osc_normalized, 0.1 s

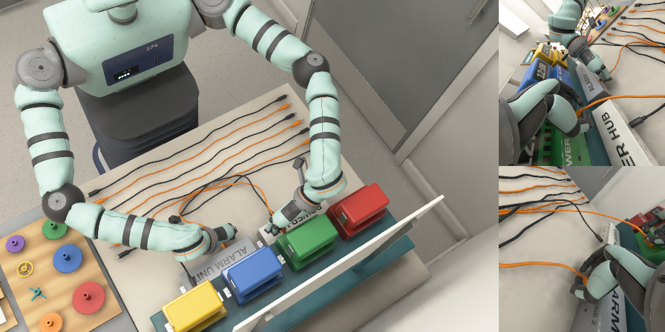R 568 -14 20, 0 0 -100, 5 100 0, 4, tips 15 27 90, 15 51 91, 5 38 59. L 627 110 121, 0 0 -100, -17 99 0, 4, tips 15 -27 90, 15 -52 91, 5 -36 60. Base. Camera 865 -222 1290, -32 27 -91, 51 86 8

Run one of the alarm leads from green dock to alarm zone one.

[-0.024, -0.002, 0.068, 0.000, 0.005, -0.014, 0.81, 0.002, 0.006, 0.000, 0.007, -0.006, 0.002, 0.000, 0.000, 0.000, -0.046, -0.009, 0.057, -0.002, 0.003, 0.013, 0.81, 0.000, -0.007, -0.005, -0.004, 0.009, 0.001, 0.001, -0.006, 0.004, 0.000, 0.000, 0.000]
